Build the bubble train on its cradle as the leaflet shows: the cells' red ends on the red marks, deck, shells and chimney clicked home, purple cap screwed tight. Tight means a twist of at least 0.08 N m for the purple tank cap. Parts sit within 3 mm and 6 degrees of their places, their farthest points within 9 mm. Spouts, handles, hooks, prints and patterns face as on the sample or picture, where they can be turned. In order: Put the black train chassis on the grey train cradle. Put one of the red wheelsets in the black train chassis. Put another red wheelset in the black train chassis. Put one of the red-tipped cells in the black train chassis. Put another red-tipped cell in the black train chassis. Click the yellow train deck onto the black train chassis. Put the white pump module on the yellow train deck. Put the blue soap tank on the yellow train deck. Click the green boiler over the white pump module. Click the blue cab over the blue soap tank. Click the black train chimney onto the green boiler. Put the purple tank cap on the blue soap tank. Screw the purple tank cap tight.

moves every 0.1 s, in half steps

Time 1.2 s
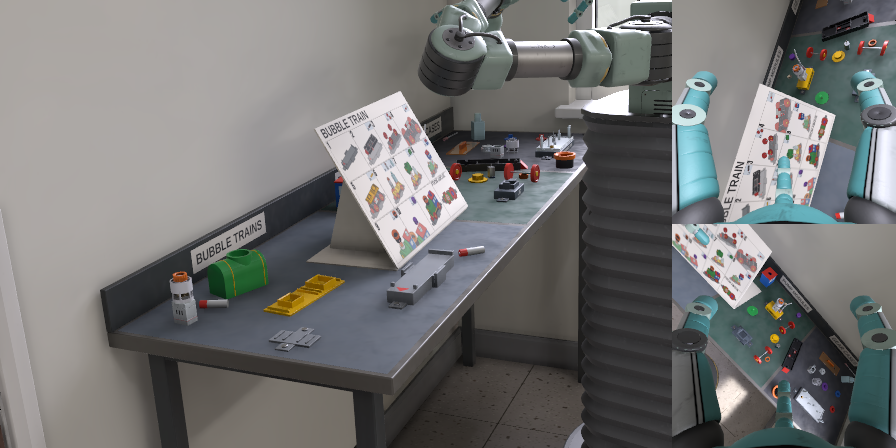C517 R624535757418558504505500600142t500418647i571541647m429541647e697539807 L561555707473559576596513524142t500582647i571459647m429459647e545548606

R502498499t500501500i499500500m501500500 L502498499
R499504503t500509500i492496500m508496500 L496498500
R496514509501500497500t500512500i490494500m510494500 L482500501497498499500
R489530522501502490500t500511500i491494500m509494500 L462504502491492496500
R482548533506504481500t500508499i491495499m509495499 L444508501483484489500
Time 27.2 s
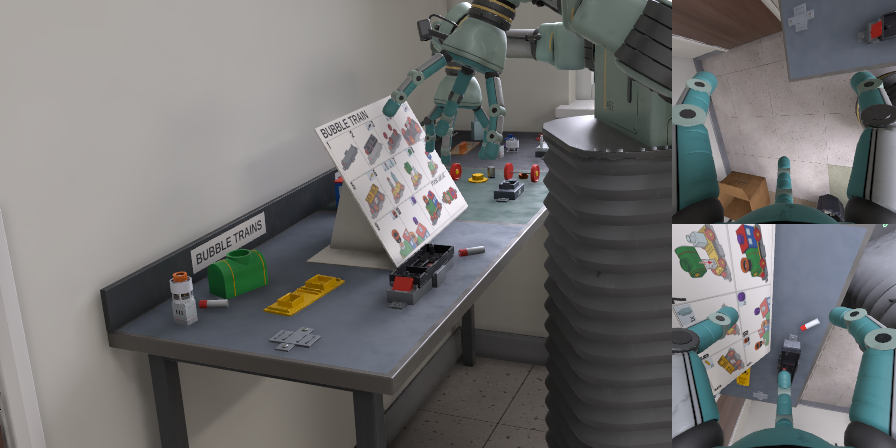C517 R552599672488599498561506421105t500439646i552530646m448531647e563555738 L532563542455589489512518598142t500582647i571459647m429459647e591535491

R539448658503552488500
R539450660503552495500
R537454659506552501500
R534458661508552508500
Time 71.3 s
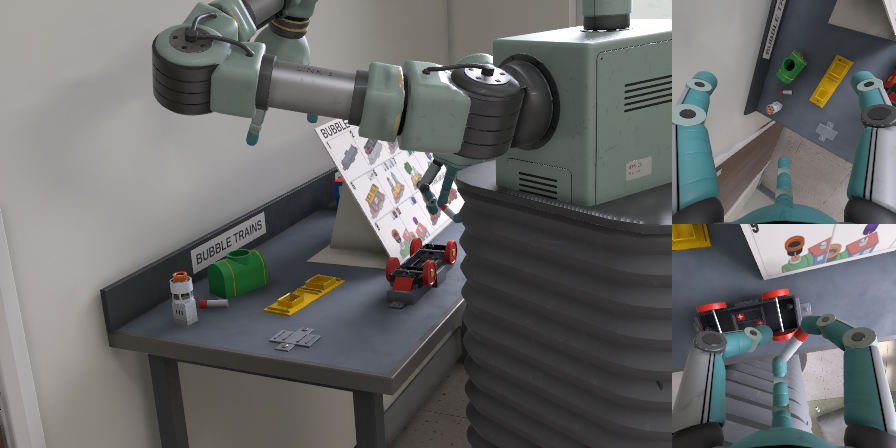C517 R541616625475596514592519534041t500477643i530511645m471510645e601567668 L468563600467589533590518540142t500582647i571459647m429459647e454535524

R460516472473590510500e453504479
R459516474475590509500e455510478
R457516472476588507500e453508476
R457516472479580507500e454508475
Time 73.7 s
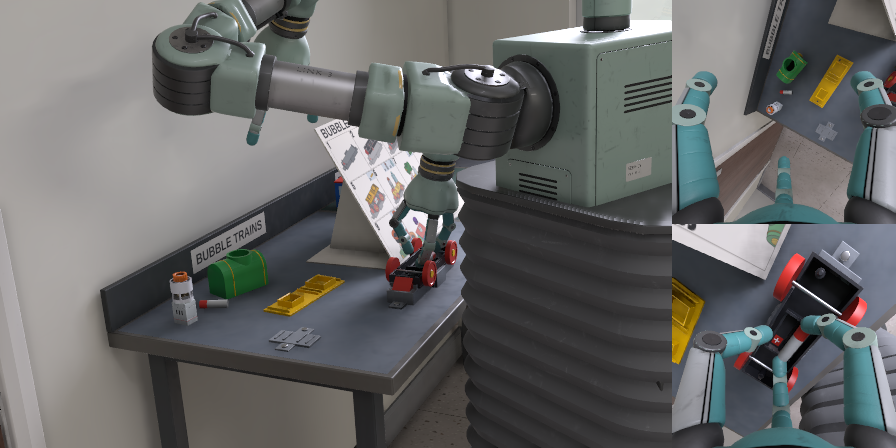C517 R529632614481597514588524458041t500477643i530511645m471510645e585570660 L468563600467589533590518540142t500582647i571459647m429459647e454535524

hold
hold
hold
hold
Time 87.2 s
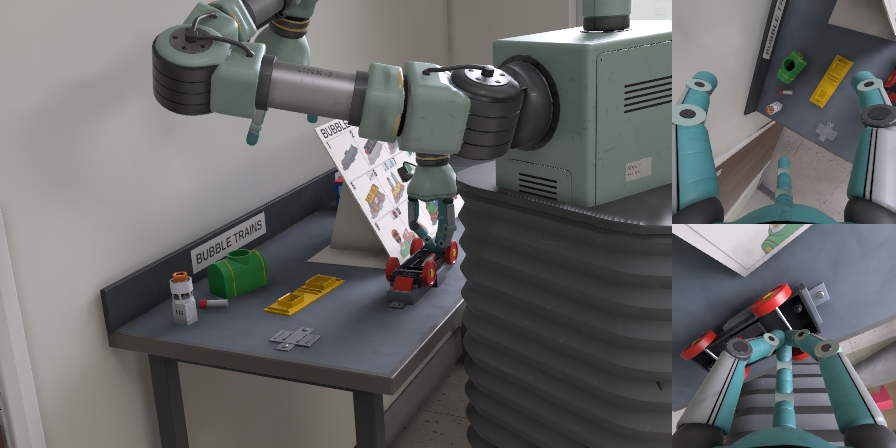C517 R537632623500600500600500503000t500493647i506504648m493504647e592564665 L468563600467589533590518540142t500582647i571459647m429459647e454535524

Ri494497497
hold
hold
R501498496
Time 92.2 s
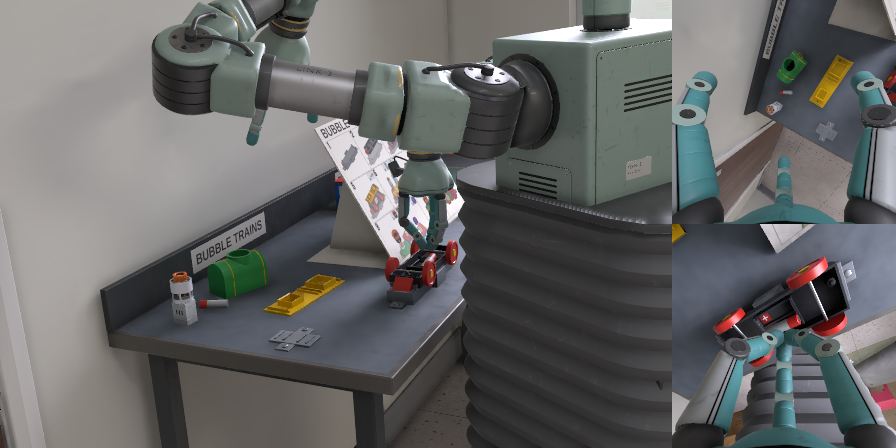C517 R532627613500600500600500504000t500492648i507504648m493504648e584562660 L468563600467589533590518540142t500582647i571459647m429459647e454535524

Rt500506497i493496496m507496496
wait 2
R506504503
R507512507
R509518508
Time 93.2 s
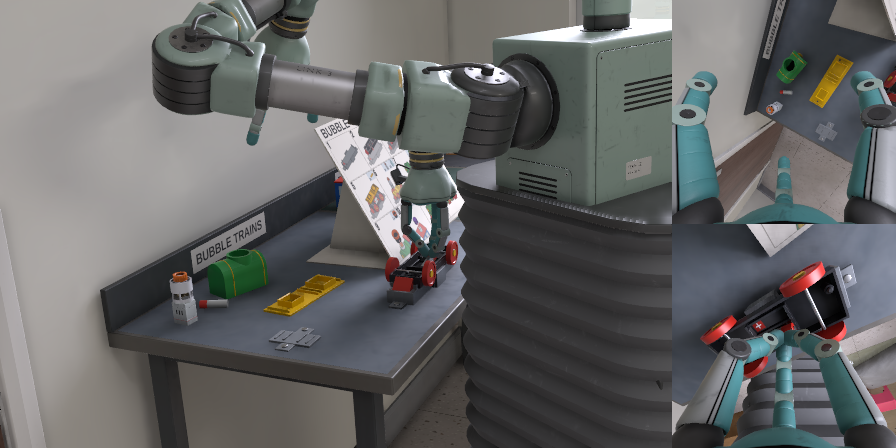C517 R533631615499600500600501504000t500493647i506503647m493504647e586565661 L468563600467589533590518540142t500582647i571459647m429459647e454535524

R501524499
R504532499
R504536499i496498499
R504536501t500505497m507497496
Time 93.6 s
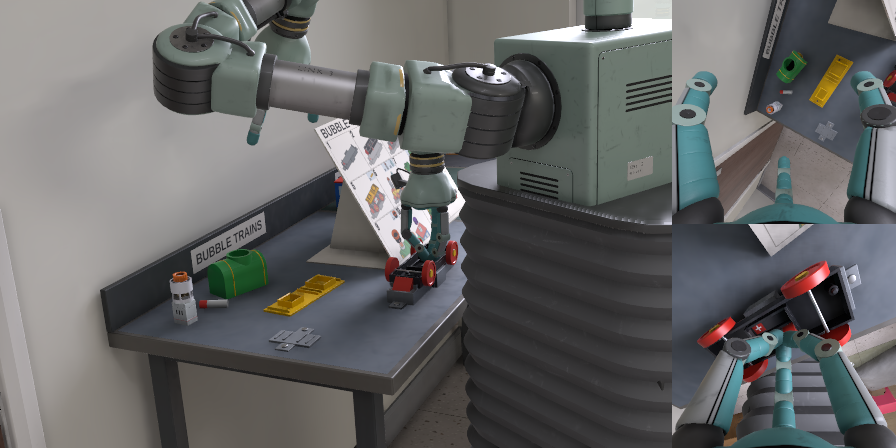C517 R533633615499600500600501504000t500492647i505502646m493504648e586566661 L468563599467588533590518540142t500582647i571459647m429459647e454535524

Rt500508496i493497496m510495494
R504526501500500497500
hold
R504526501i492495497m511494495
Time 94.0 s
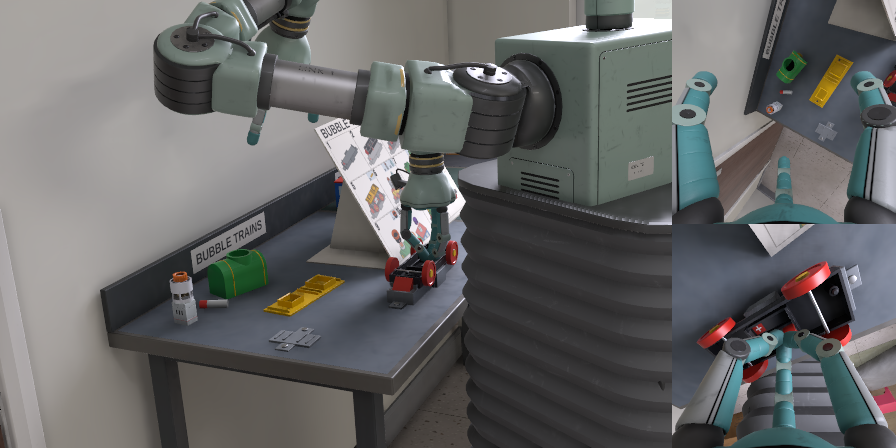C517 R533633615499600500600501504000t500492647i505503645m492504647e586566661 L468563599467589533590518540142t500582647i571459647m429459647e454535524

Rt500508497
R504524501i492495497
R504516501t500503498i497498499m506497497
R504506501t500494499i507504501m496503499
R503490497t500488499i513507501m490506499
R500472494t500488500i515509502m489507500
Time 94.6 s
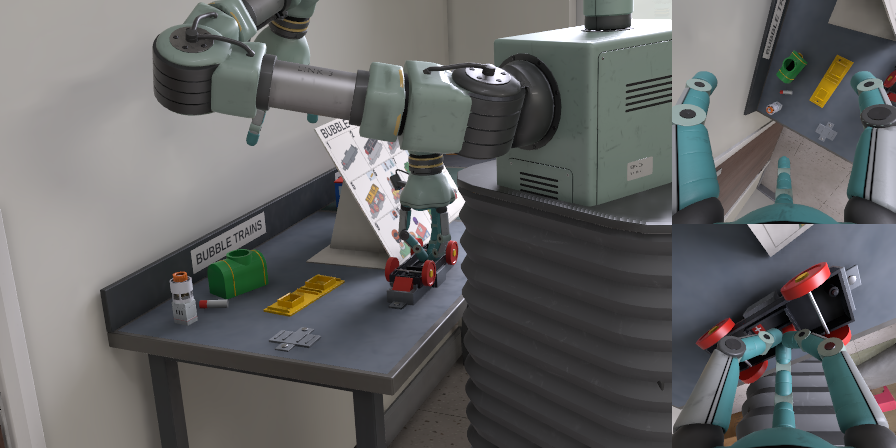C517 R533633615500600500600500504005t500487646i507504644m491505645e585566661 L468563600467589533590518540142t500582647i571459647m429459647e454535524

R501458490i515509503m488508501
R501458487t500497500i507504501m493505501
R501470490i501501500m499501500
hold
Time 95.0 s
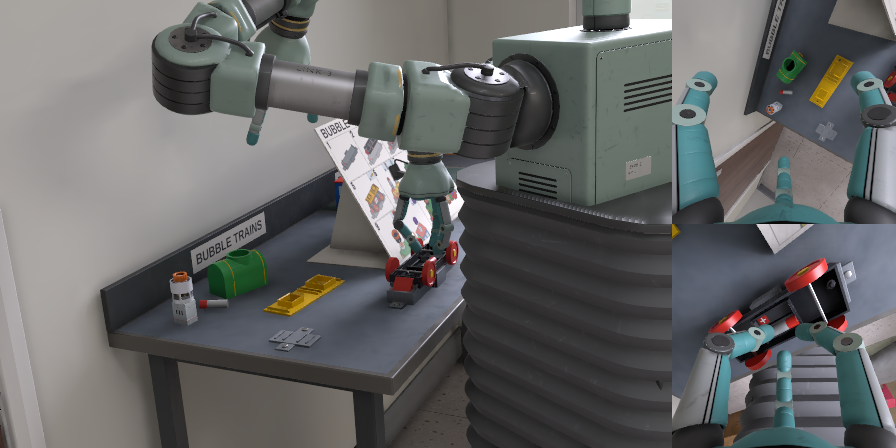C517 R532628613500600500600500504029t500479647i520512647m480512647e584562660 L468563599467589533590518540142t500582647i571459647m429459647e454535524

Ri498499500
hold
hold
hold
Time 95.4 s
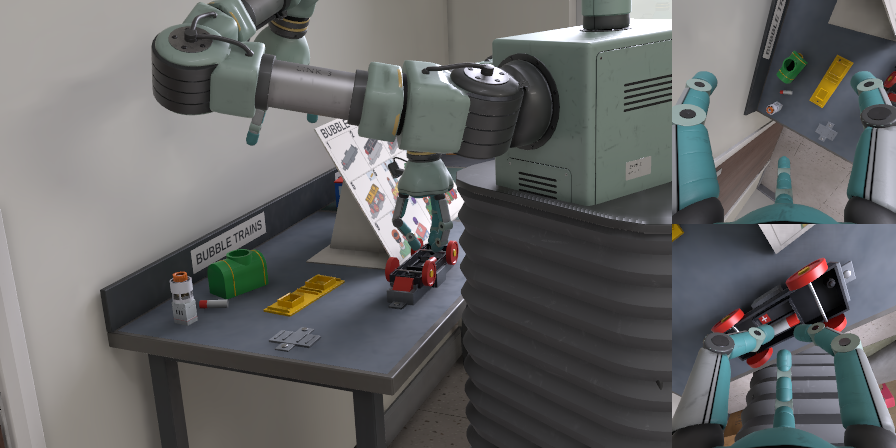C517 R532627613500600500600500504026t500479646i518511647m482511646e584562660 L468563600467589533590518540142t500582647i571459647m429459647e454535524

R506486500t500495500i504502500m496502500 L499508499500498500500t500496500i496502500m504502500
R509472506500502503500t500487500i511506500m489506500 L491522497500494497500t500488500i489506500m511506500
R524458521504504510500t500479500i518510500m482510500 L480542497499482493500t500488500i490506500m510506500
R541448541509508517500t500481500i517510500m483510500 L475558497498466487500t500490500i491506500m509506500
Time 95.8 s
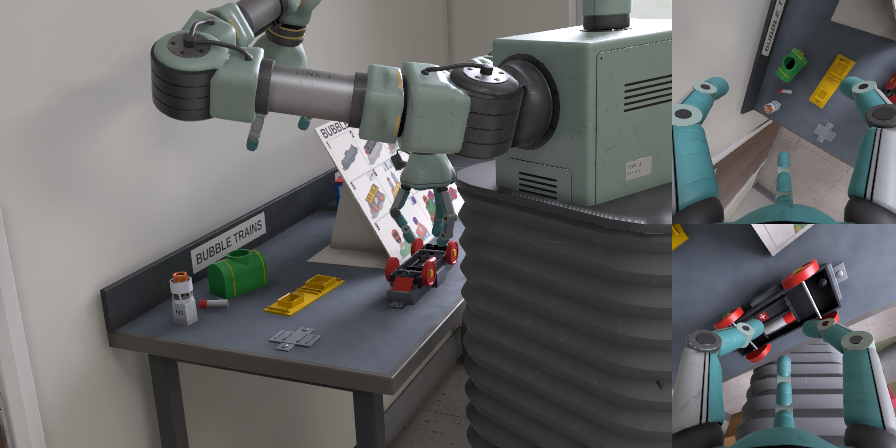C517 R533624614499600501600501503048t500467647i527516647m472516646e585560661 L467566599468589532589517542127t500572647i562464647m438464647e453537523

R564444563517514531500 L469566497500446480500t500494500i491506500m509506500
R583442581523522542500e629472560 L467570499501430476500t500495500i490505500m510505500e494528509
R597442595523528545500 L466570498507420476500t500495500i490505500m510505500e494544514
R604444605519534541500 L467572496510414479500t500494500i490505500m510505500e493552510
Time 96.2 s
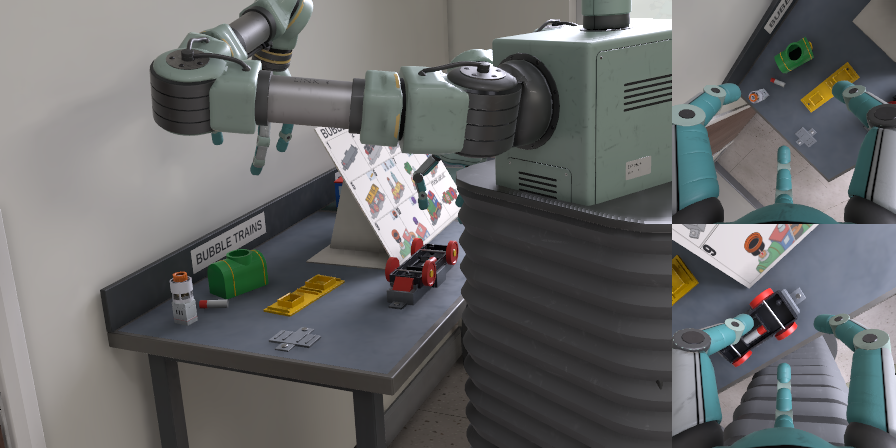C517 R545614628478597514597523493073t500455647i538522647m461522646e603555670 L460579599470593521568506573102t500563647i549471647m451471647e453542524

R609448612513538530500 L467572496515410481500t500492500i490506500m510506500e493562507
R609452615507540515500 L466574495518410484500t500492500i491505500m509505500
R610454616506542506500 L465572496518410487500t500491500i496502500m504502500
R610456616506542500500 L465572496515410487500t500492500i497502500m503502500e500540511
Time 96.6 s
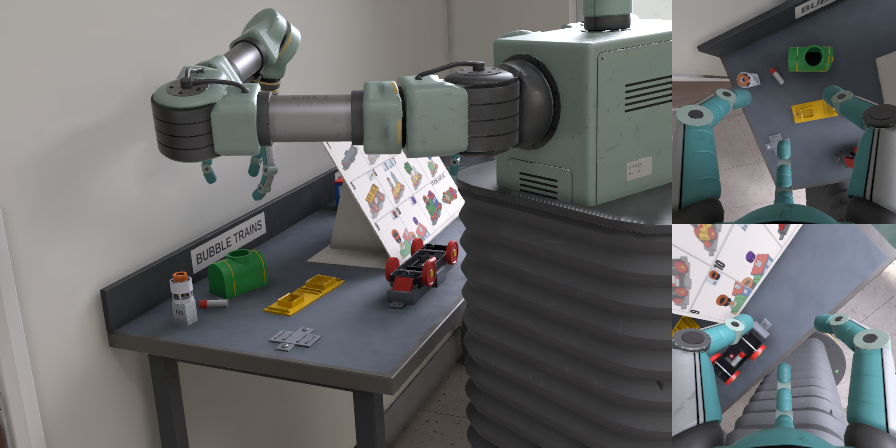C517 R562607647473593524591533474074t500455647i539522647m461522646e631551675 L455591598470594514525493597082t500553647i541476647m459476647e452551525

R610458616508542497500 L466570498507408487500t500492500e502528521
R610458616513542498500 L467568499498410487500t500499500i493504499m507504499e499514535
R609462615517540500500 L470564499489412489500t500486497i478513494m522513494
R606464612517536503500 L472562500479414490500t500496499i496503499m504503499
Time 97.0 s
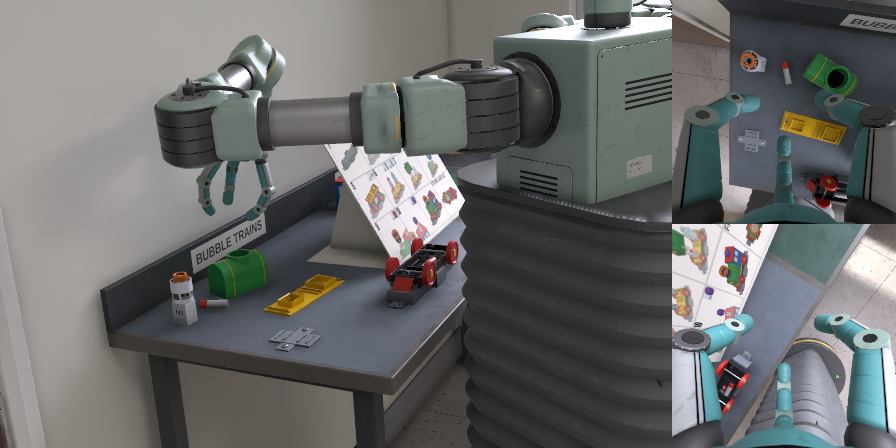C517 R577601664479592534584535458074t500455647i539522647m461522646e653547673 L450601598473596502482493598065t500546647i532481646m468481646e452554529

R594470601514528503500 L472560500470416493500t500499500i506496501m493496501
R583474587510520504500 L470558502463420495500
R563480567 L470556502458424498500
R546484548504506501500 L469558500453428502500
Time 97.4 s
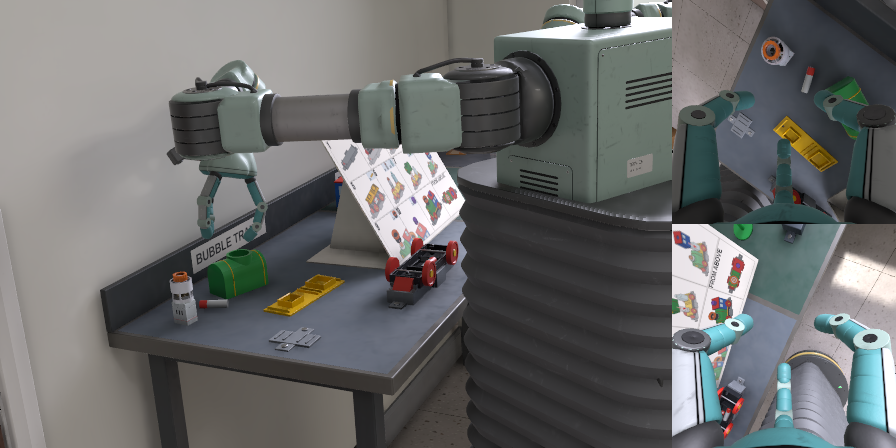C517 R592597680482589542577539450074t500455647i539522647m461522646e670546667 L445612597484594469437514577073t500545647i538478647m461478647e453555542

R527490527e527502487 L467560499453438505500e541472630
L467562499455448506500i501500500
R506496503 L467552499466464506500
L472540497480476506500
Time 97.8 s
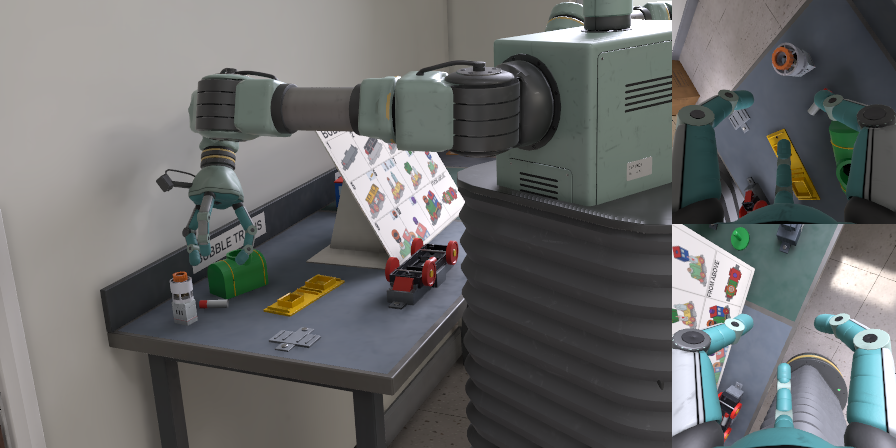C517 R594596683482589543577540450074t500455647i539522647m461522646e674547665 L440621597494583445419528552074t500545647i539478647m461477647e459554561

L482526496492490503500
hold
hold
hold
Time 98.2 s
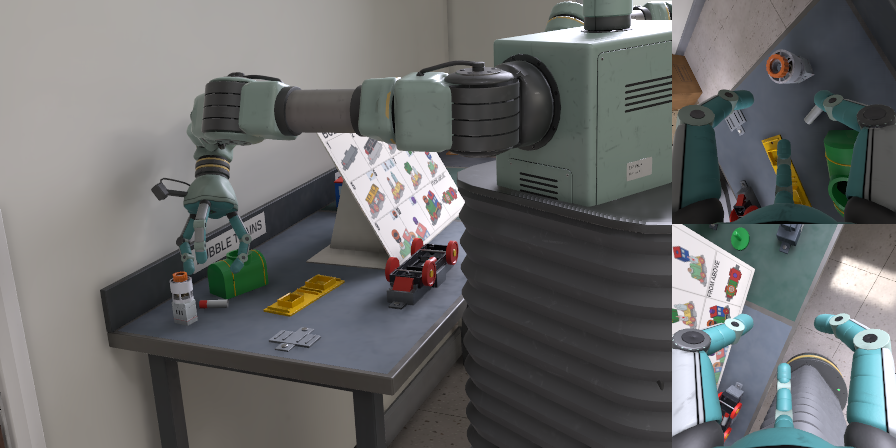C517 R594596682482589543577540450074t500455647i539522647m461522646e674547665 L438624597495582443418529549074t500545647i539478647m461477647e461556564

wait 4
R500498497
hold
hold
L497506500
L494518503
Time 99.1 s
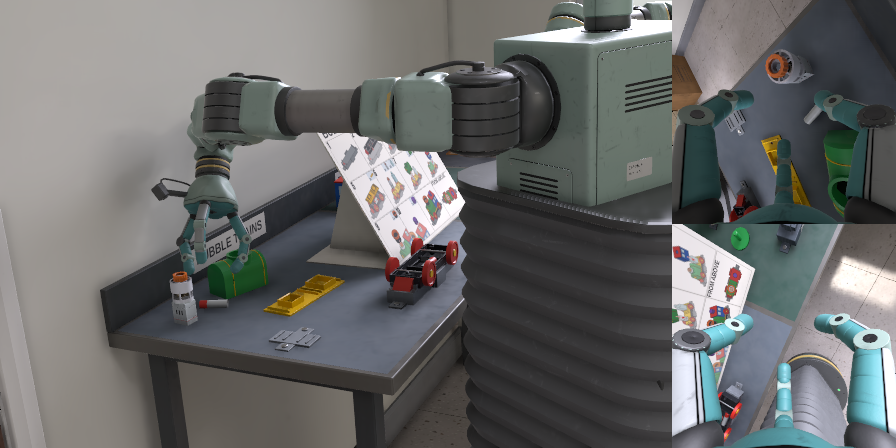C517 R594596682482589543577540450074t500455647i539522647m461522646e674547665 L438624597494582443418528549074t500545647i539478647m461477647e461556565

L494534503499502501500
L496548501
L499558499
R500496497 L500558497500500500500
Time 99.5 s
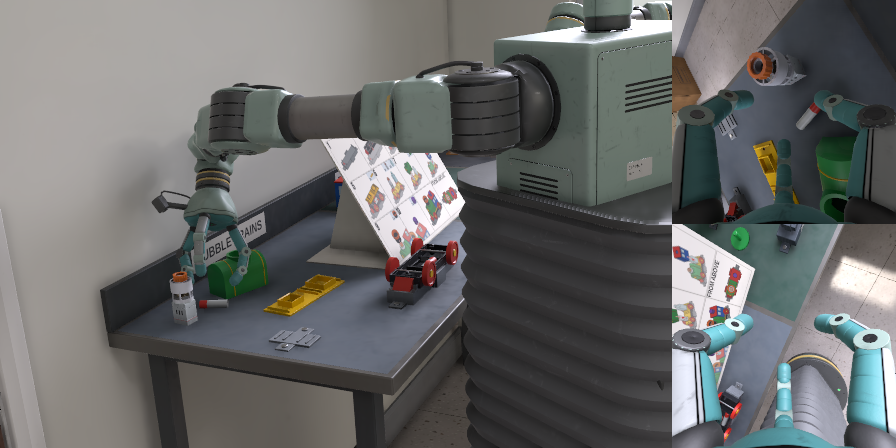C517 R594596682482589543577540450074t500455647i539522647m461522646e674547665 L437631597494582443418529550074t500545647i539478647m461477647e462561567

L503550497
L501538499
L501522499
hold
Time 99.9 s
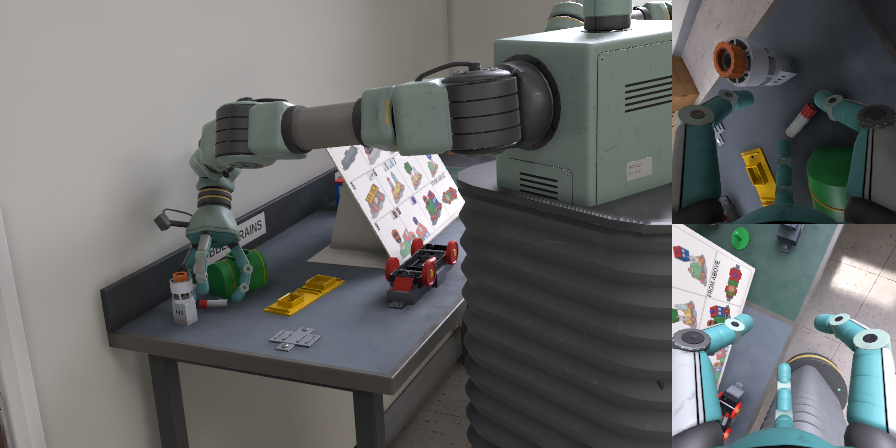C517 R594596682482589543577540450074t500455647i539522647m461522646e674546665 L437638597494582443418529549074t500545647i539478647m461477647e464566568

L501502496
hold
L501498496
hold
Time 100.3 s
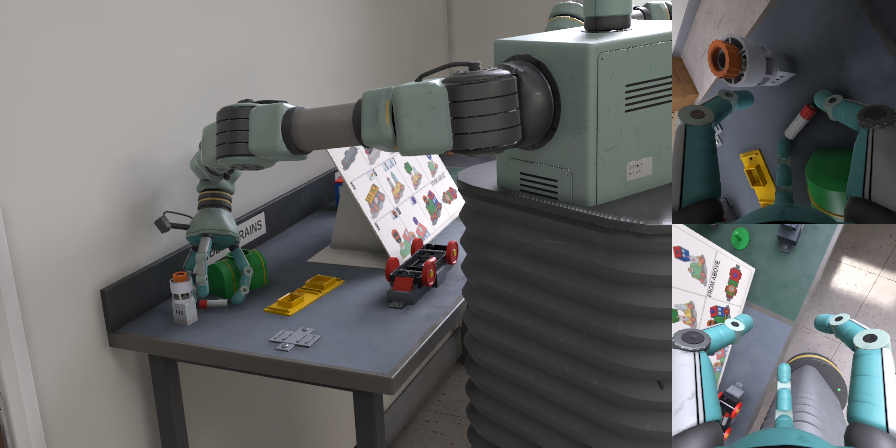C517 R594596682482589543577540450074t500455647i539522647m461522646e674546665 L437639597494582443418529550074t500545647i539478647m461477647e464566568

Lt500496500i496502500m504502500
L501500499t500488500i490506500m510506500
Lt500488500i490506500m510506500
L503502497t500489500i490506500m510506500
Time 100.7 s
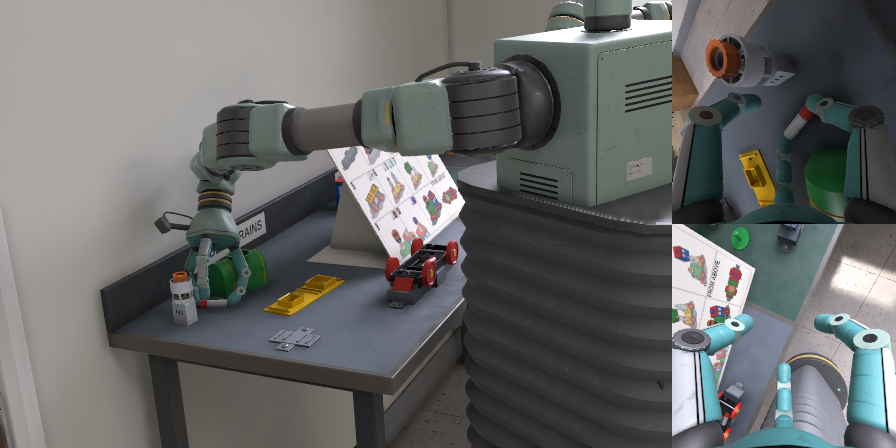C517 R594596682482589543577540450074t500455647i539522647m461522646e674546665 L437639597494582443418529550055t500535647i530483647m468481647e464566568

Lt500498499i497502499m504502499
Lt500494497i493504497m509507496
Lt500489496i488507495m515511494
Lt500487496i488507495
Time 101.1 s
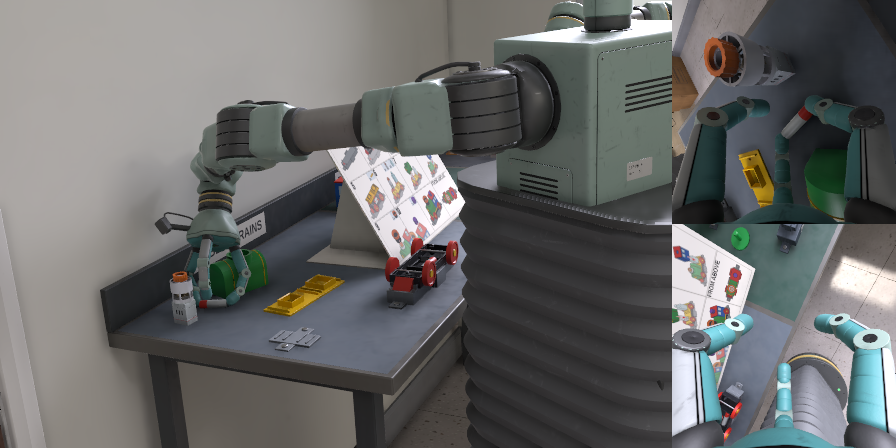C517 R594596682482589543577540450074t500455647i539522647m461522646e674546665 L437639597494582443418529550044t500534646i520488643m473480646e464567568

Lt500485496i490506497m514513495
L500486497t500485496m512515495
L500470497i498501500m510517495
L501444499t500487496
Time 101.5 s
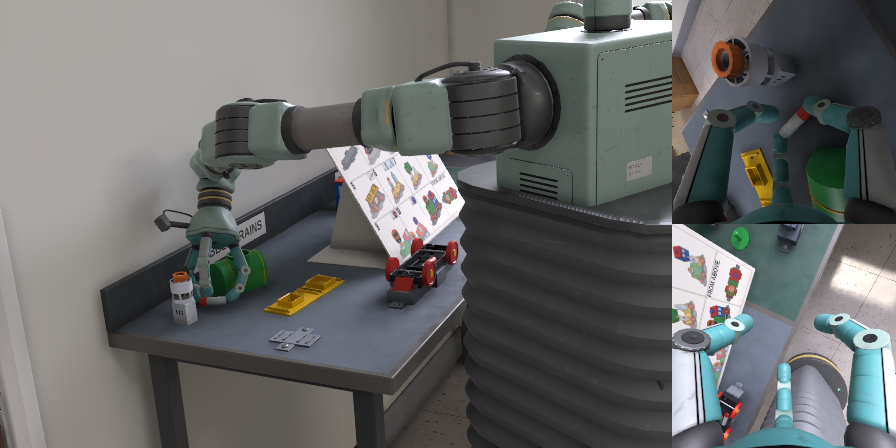C517 R594596682482589543577540450074t500455647i539522647m461522646e674546665 L437637597494582443418529549038t500532646i513492641m474479646e464566568

L506424497504500501500
L523412500514498506500m510519494
L541406501530496510500
L559416502548492516500e454464393
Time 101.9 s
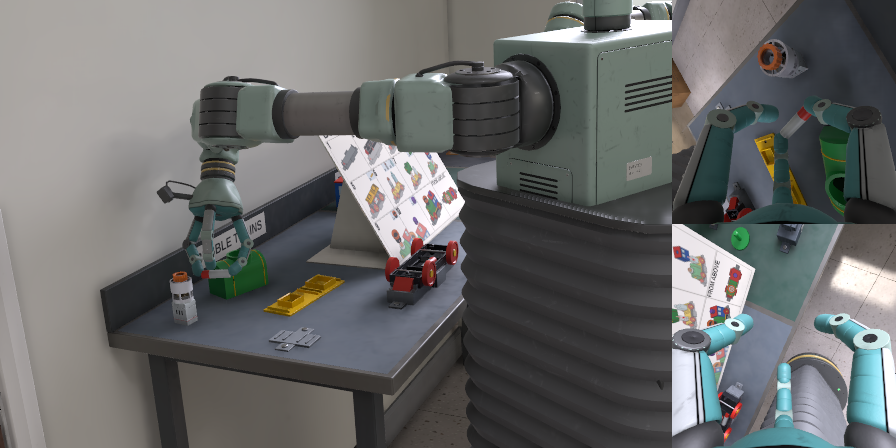C517 R594596682482589543577540450074t500455647i539522647m461522646e674546665 L441625598492586450417521551038t500533646i513492641m473480646e460557562

Re494500503 L572432504562488522500e455496372
L579448505575482526500
L585462505585478527500
L592468506592472526500m510519494
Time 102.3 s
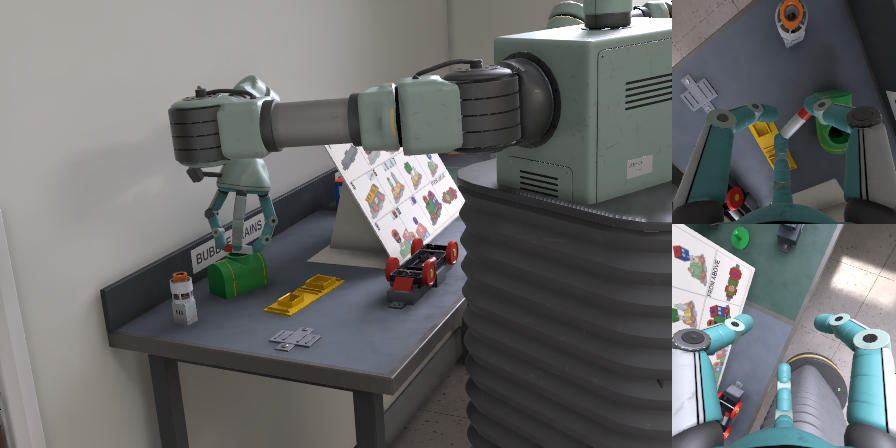C517 R594596682482589543577540450074t500455647i539522647m461522646e674546665 L451618600482597481412493547038t500533646i513492641m473480646e453558541

L599474507598468523500
L615476512592462515500
L633480516579454502500
L652486523561446484500
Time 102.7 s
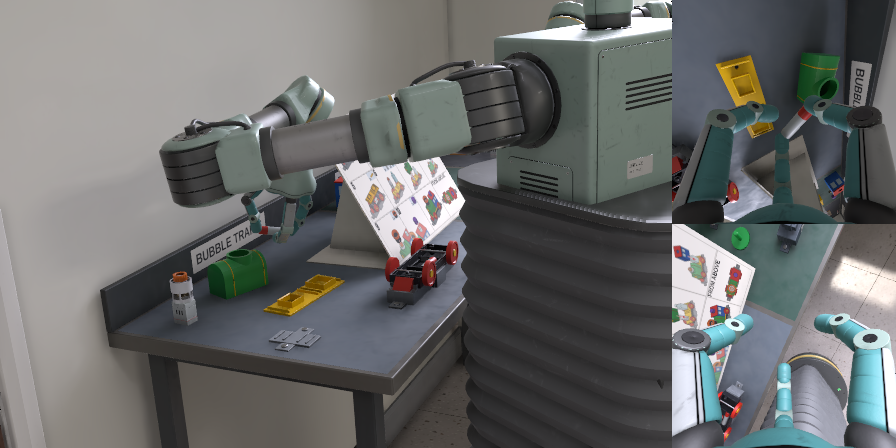C517 R594596682482589543577540450074t500455647i539522647m461522646e674546665 L467615603471593524408466519039t500533646i513492641m472481646e452567527

L663492528542440468500e511530581
L660496531518436453500m510519494e515512613
L649500531491438444500e525508631
L635502528467442437500
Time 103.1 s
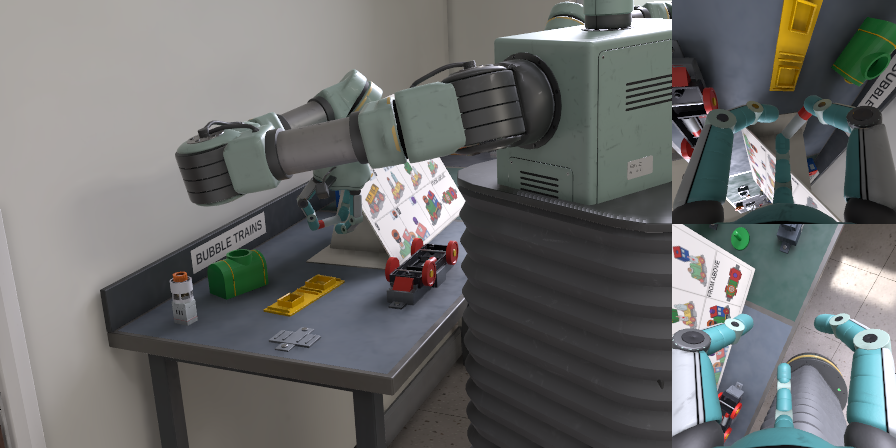C517 R594596682482589543577540450074t500455647i539522647m461522646e674547665 L492614608481593530402485483039t500533646i513492641m472481646e455571541

L620504526451448433500
L612506523443454433500
L609510523440460433500
L609514523444466437500
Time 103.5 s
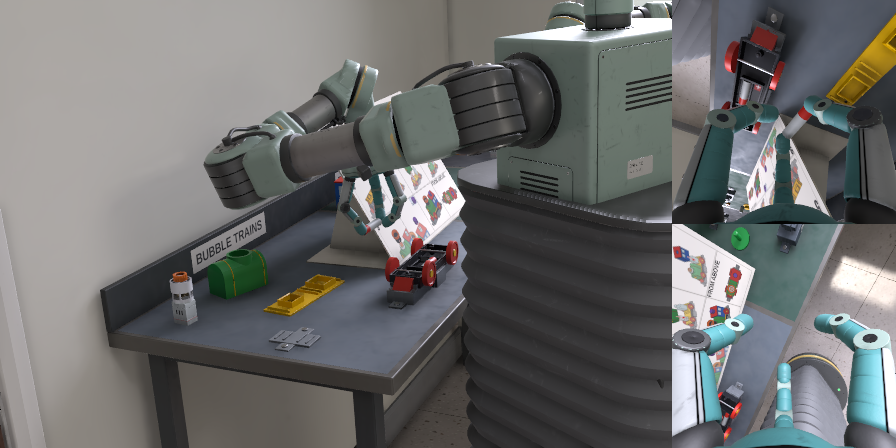C517 R594596682482589543577540450074t500455647i539522647m461522646e674546665 L513616612516599497412513455039t500533646i513492641m471482646e462577559

L605520522451474447500
L592524517463482461500
L571526513477490475500
L547522507
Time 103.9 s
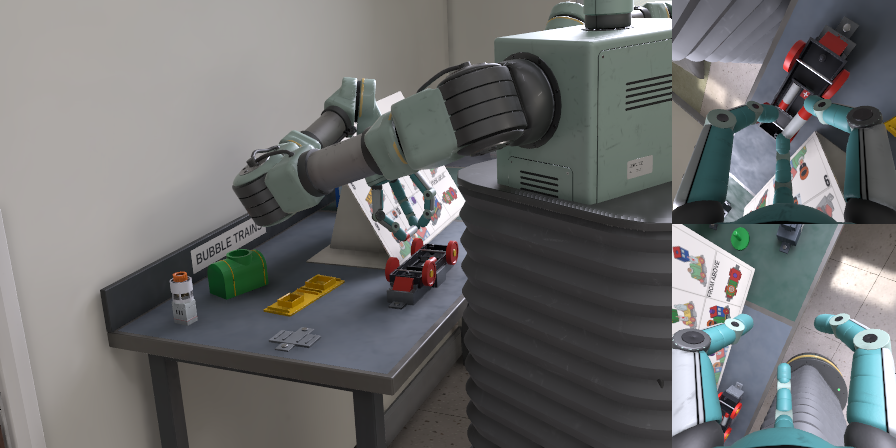C517 R594596682482589543577540450074t500455647i539522647m461522646e674546665 L528620615538591481420521443039t500533646i513492641m471482646e470587569

hold
hold
hold
hold
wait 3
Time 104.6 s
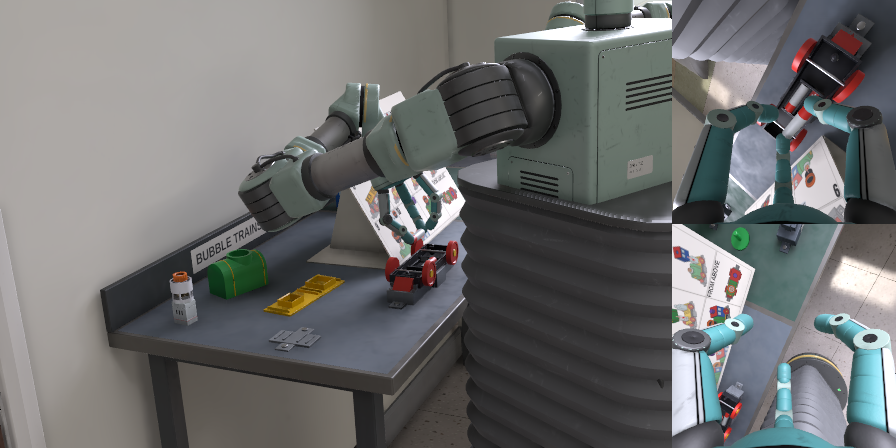C517 R594596682482589543577540450074t500455647i539522647m461522646e674546665 L530621615539590480421522443039t500533646i513492641m471482646e472589570

L497500497
hold
hold
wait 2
L501510493500498500500
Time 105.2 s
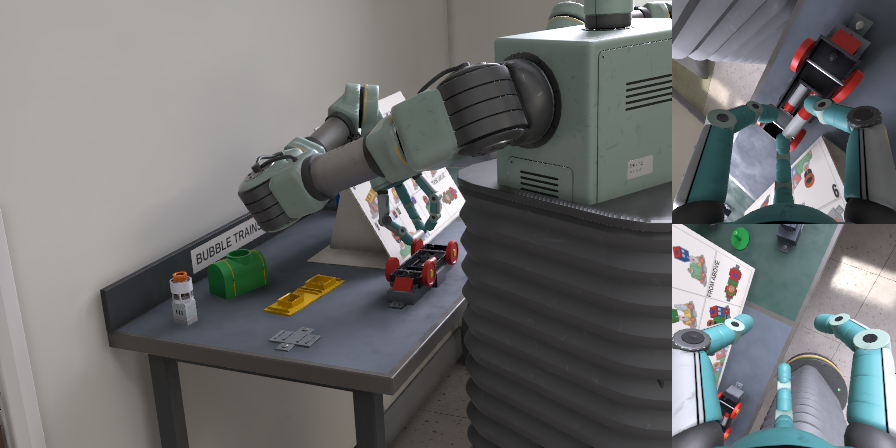C517 R594596682482589543577540450074t500455647i539522647m461522646e674546665 L530621615539590480421522443039t500533646i513492641m471482646e472589570

L506524489500496500500
L507538487
L506544489
L503540491500498500500
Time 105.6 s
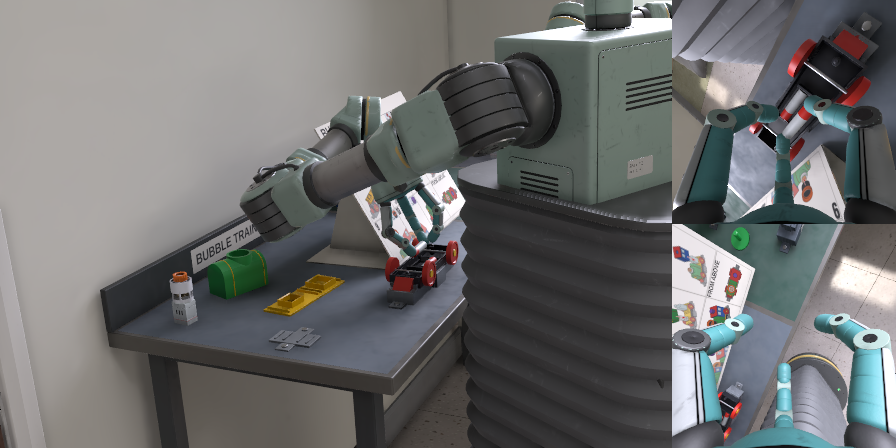C517 R594596682482589543577540450074t500455647i539522647m461522646e674546665 L531627614539590481422522441039t500533646i513492641m471482646e472593567

L500530494
L500518497t501486496m510518494
L500508497
hold
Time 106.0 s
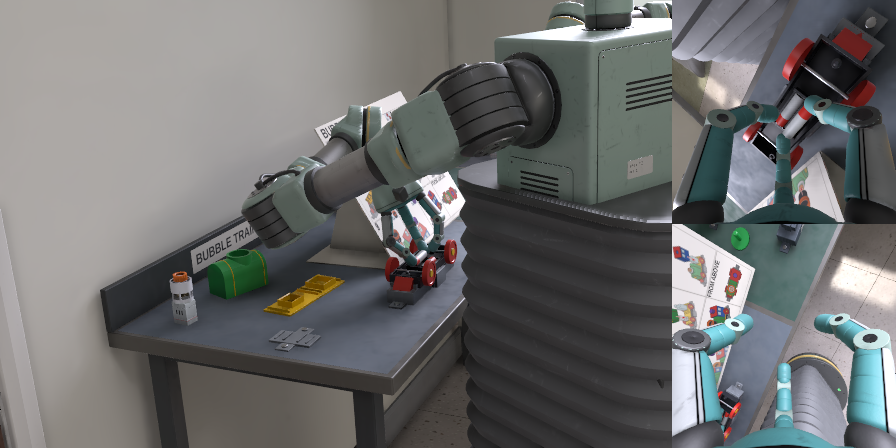C517 R594596682482589543577540450074t500455647i539522647m461522646e674546665 L531631614539590481422522441039t500534647i513492641m471482646e473595566

hold
hold
Lt501489497m510510496
Lt500496499m503505499
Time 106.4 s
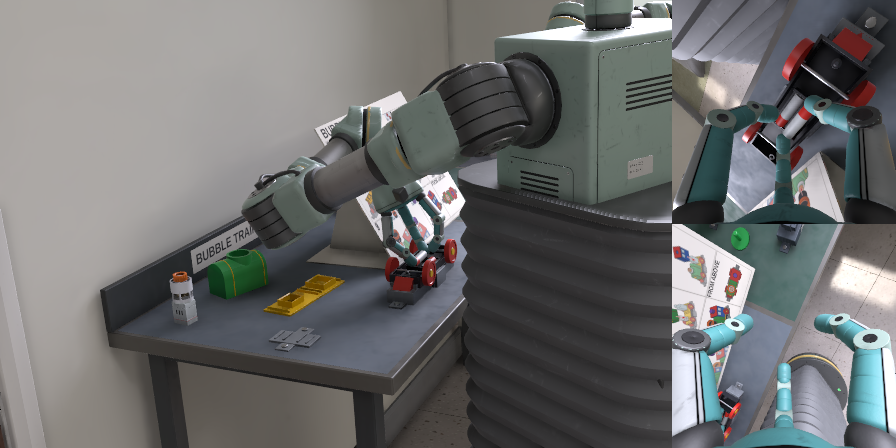C517 R594596682482589543577540450074t500455647i539522647m461522646e674546665 L531631613539590481422522441040t500534647i513492641m471481646e473595566

Lt500501500m499500500
Lt500502500i502499500m498500500
Lt500503500i504498501m497499500
Lt500504500i505497501m496499500
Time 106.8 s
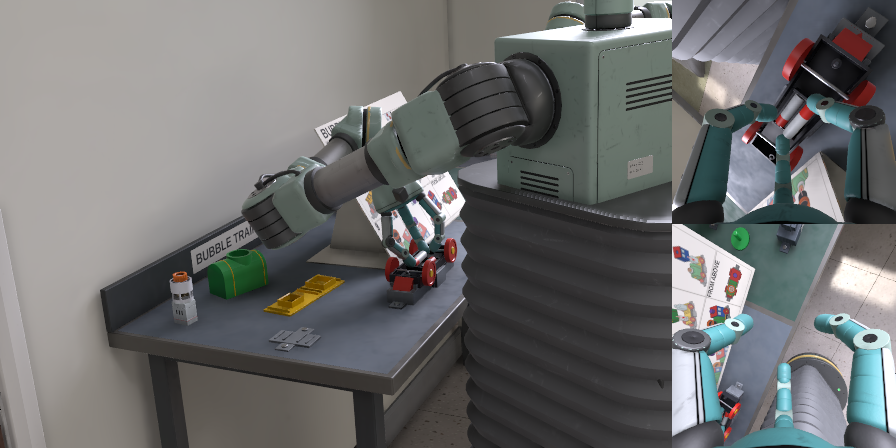C517 R594596682482589543577540450074t500455647i539522647m461522646e674546665 L531631613539590481422522441044t500536647i515491641m469480647e473595566

Lt500508500i516491504m492497500
Lt500504500i517490504m491497500
Li515492503m492497500
Li509495502
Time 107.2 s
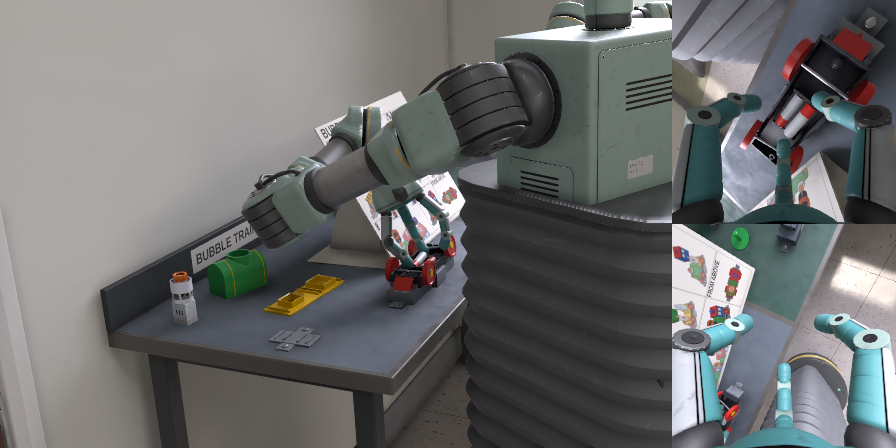C517 R594596682482589543577540450074t500455647i539522647m461522646e674546665 L531631613539590481422521441067t500542647i532482646m461477647e473595566

Lm496499500
hold
Li501499500
hold
Lm498501500
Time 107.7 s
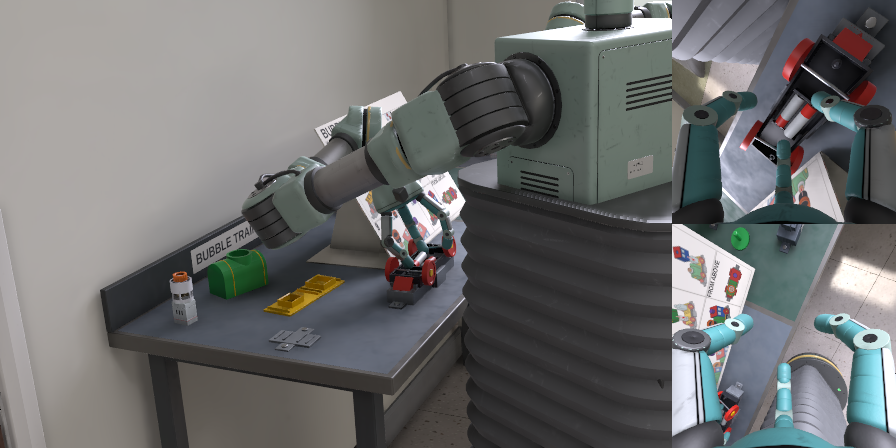C517 R594596682482589543577540450074t500455647i539522647m461522646e674546665 L531631613539590481422522441070t500542647i535480647m460477647e473595566

Lm499501500
hold
Lt500503500i503498500m496499500
L500496497
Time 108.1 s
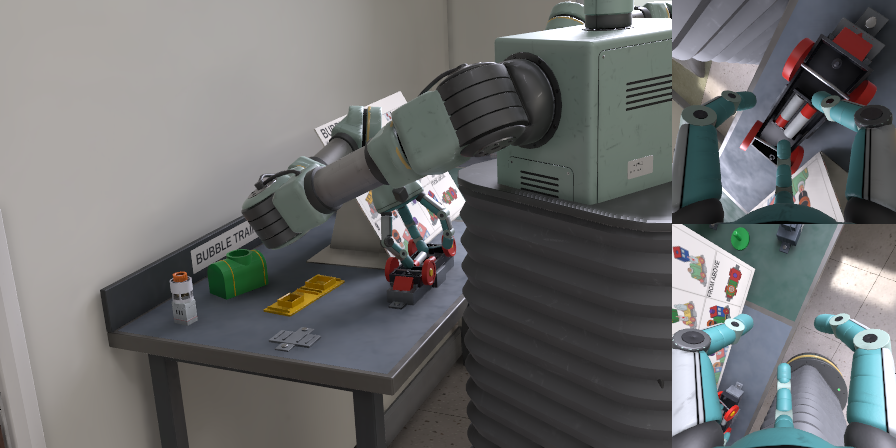C517 R594596682482589543577540450074t500455647i539522647m461522646e674546665 L531631613539590481422522441071t500542647i536479647m460477647e473595566

L500494497
L499486499500500503500
L499480499503500506500m497500500
L494478500510500521500
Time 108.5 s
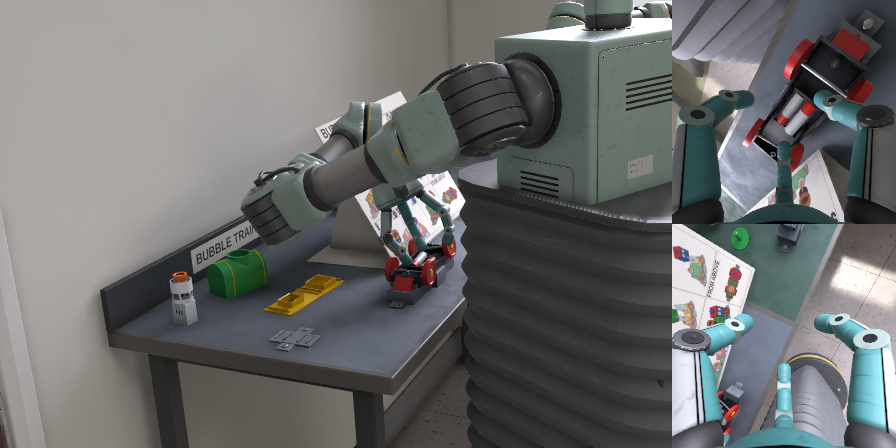C517 R594596682482589543577540450074t500455647i539522647m461522646e674546665 L531629614538591481422521441076t500545647i538478647m457476647e473594567

L492482500517500537500
L490486502525500549500m503501500
L490490502526500553500m504501500e495440537
L490492502525500546500m504501500e498444534
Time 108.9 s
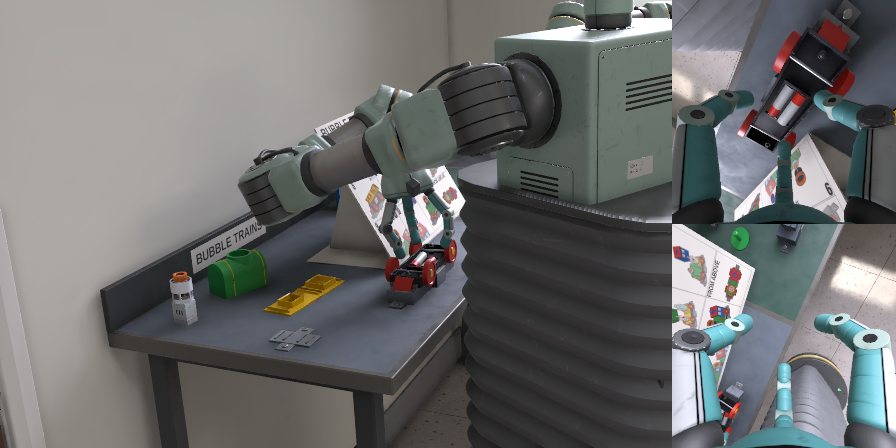C517 R594596682482589543577540450074t500455647i539522647m461522646e674546665 L528628614513599493418507443075t500545647i538478647m459477647e472588571

L492494500519500538500m503501500
hold
L497496497506500511500
hold
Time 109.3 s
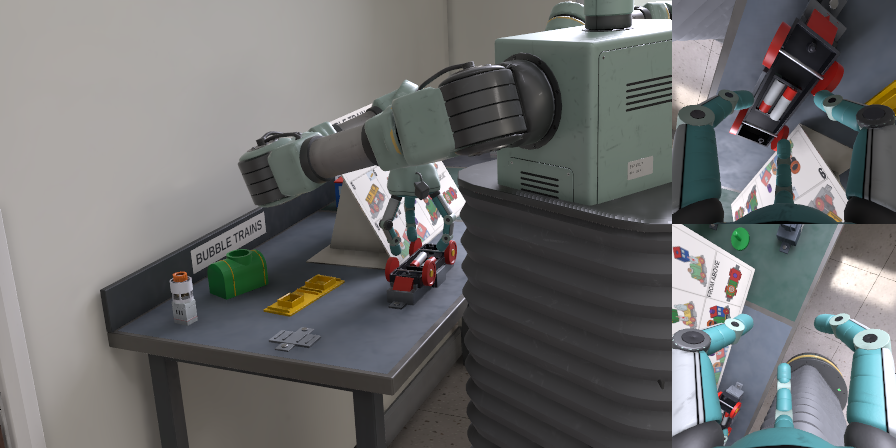C517 R594596682482589543577540450074t500455647i539522647m461522646e674547665 L527627615500600500418500443073t500545647i538478647m461477647e472582574

L500498497501500501500
L500498497
hold
Lt500496500i496502500m504502500
Lt500495500i496503500m504503500
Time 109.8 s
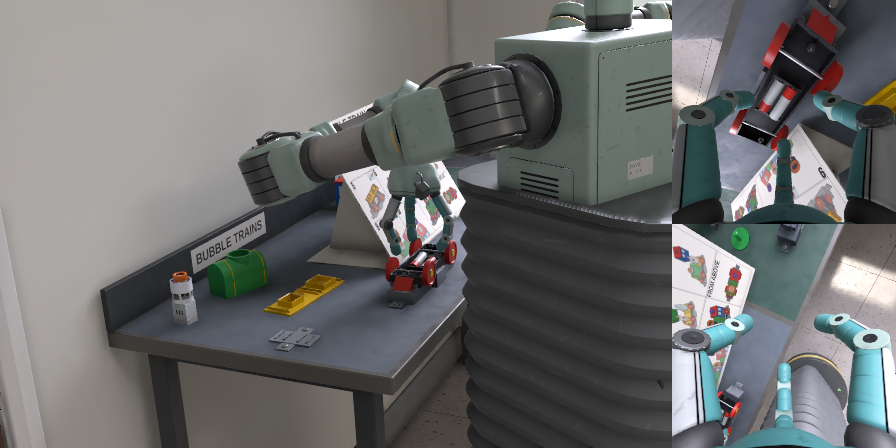C517 R594596682482589543577540450074t500455647i539522647m461522646e674547665 L527627615500600500418500443070t500543647i537478647m463478647e472582575

Lt500495500i496503500m504503500
Lt500495500i496503500m504503500
Lt500494500i496502500m505502500
Lt500494500i495502500m505502500
